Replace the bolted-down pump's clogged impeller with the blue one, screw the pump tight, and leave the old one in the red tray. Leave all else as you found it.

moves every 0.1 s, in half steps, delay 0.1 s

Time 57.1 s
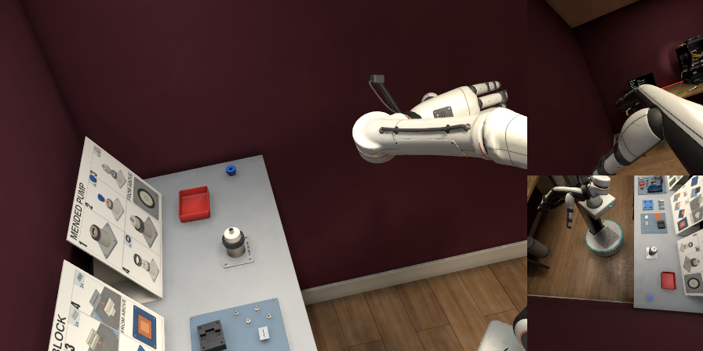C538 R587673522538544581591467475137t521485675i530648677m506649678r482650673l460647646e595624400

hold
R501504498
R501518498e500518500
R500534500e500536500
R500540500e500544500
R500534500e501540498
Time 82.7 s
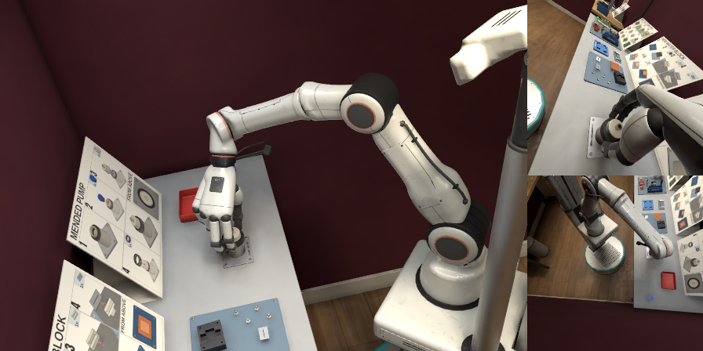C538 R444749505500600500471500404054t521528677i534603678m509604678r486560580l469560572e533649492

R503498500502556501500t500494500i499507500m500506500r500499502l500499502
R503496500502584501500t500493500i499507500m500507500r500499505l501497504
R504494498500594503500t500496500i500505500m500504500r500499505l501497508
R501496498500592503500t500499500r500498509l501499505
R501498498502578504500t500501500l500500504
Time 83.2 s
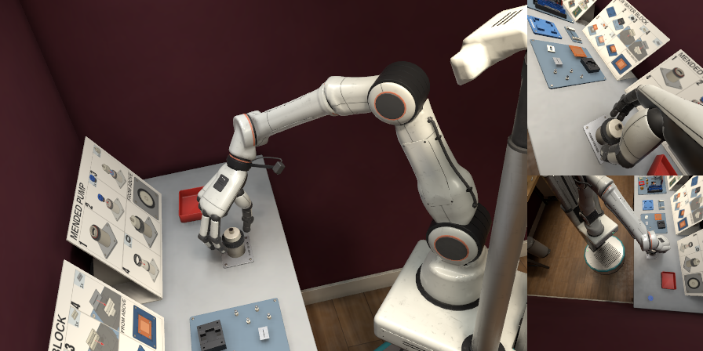C538 R444749505502600500419501441068t521521677i534611678m509611678r486559585l469556579e546641485

R503496500502562504500r500499506l501500502
R503496500503552502500l501500502
R501496498502550501500r500500502l501500502
R501498498502544501500l500500502
R501498498502536501500r500500501l500499502
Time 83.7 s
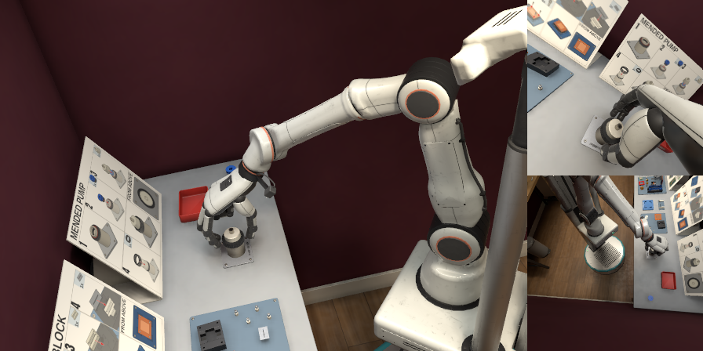C538 R444749505501600499400501493067t521522677i534611678m509611678r486557593l470556583e559636476

R501498498502530501500
R501498498503528500500l501499501
R501496498503528500500
R503498500502530501500
R502498501502530501500
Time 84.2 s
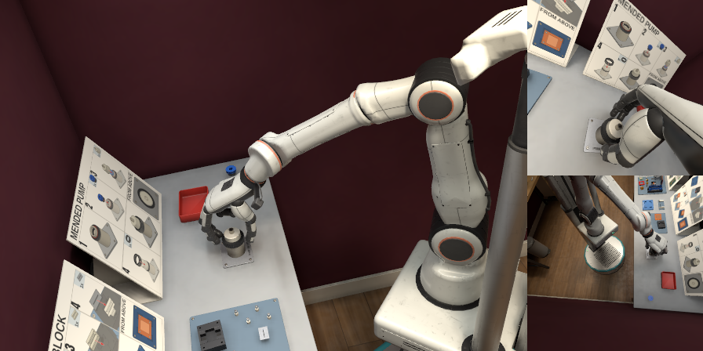C538 R444749505501600500403501522067t521522677i534611678m509611678r486557594l470555585e562635473

R500498500502530501500
R500498500501530498500
R501498498501530498500
R502498501500532500500
R502498501500530500500
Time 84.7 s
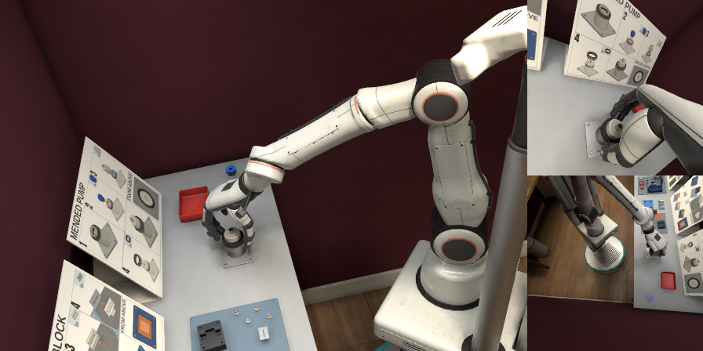C538 R444749504501600500413501549067t521522677i534611678m509611678r486557594l470555585e563634471

R502498501502530501500
R500500500501540498500
R500500500501556498500
R500498500501568498500
R500498500500580500500
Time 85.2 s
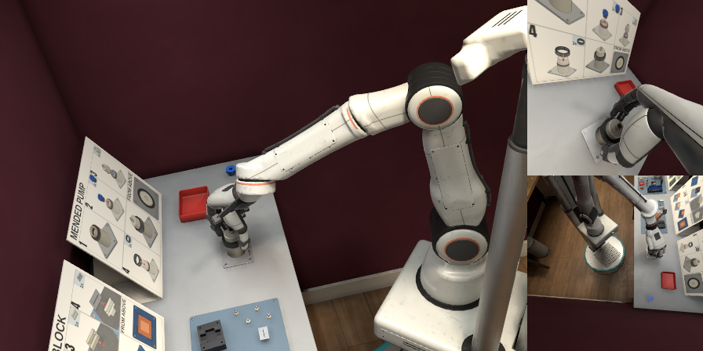C538 R444748505500600499446501584067t521522677i534611678m509611678r486557594l470555585e557636469

R502500501500588500500
R502502501501594498500
R502502501500600497500
R503502500498602496500
R503502500498600496500
